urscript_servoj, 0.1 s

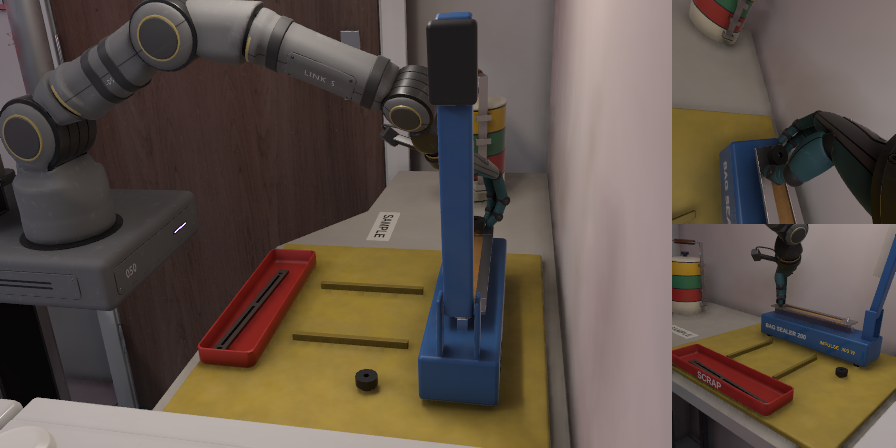R joints 5 53 8 61 26 41 -59, 656 75 113, -1 -1 -100, 76 66 -1, 30, tips 13 17 104, 18 63 105, 4 57 105. Torso joints 523. Base. Camera 716 -825 491, -26 89 -39, 97 25 -7
servoj([0.0802, 0.9199, 0.1390, 1.0718, 0.4611, 0.7162, -1.0227])
rq_move(159)
set_thumb([0.013, 0.017, 0.104])
set_index([0.018, 0.063, 0.105])
set_middle([0.004, 0.057, 0.105])
set_torso([0.523])
set_base([0.000, 0.000, 0.0000])

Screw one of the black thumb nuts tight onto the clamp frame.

servoj([-0.0265, 0.8375, 0.0125, 1.2098, 0.4751, 0.5540, -0.7666])
rq_move(255)
set_thumb([0.016, 0.052, 0.091])
set_index([0.017, 0.041, 0.099])
set_middle([0.004, 0.048, 0.101])
set_base([0.000, 0.000, -0.0004])
